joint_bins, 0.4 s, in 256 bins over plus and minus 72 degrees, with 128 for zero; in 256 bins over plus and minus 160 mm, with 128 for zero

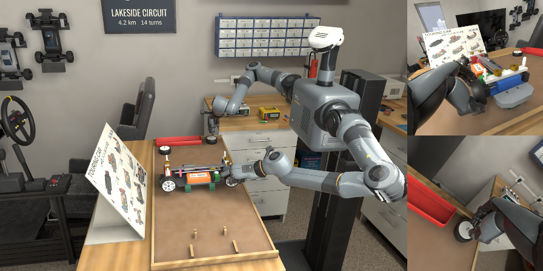R joints 61 85 -78 132 62 -103 151, 462 -336 76, 0 0 -100, 4 -100 0, 11, tips 17 33 123, 25 61 124, 6 60 124, -13 41 66. L joints 1 82 -45 140 -14 -33 113, 444 137 71, 24 -49 -84, -96 -3 -26, 55, tips 14 -9 123, 27 -81 125, 6 -81 124, -14 -43 56. Torso joints 657. Base. Camera 672 1165 737, -10 -91 -41, -99 10 1

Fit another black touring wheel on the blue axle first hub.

129 127 128 128 128 126 129 30 128 128 128 128 128 128 128 128 128 128 128 128 122 134 133 127 123 135 135 144 122 165 137 129 110 131 128 110 132 128 128 128 128 128 128 128
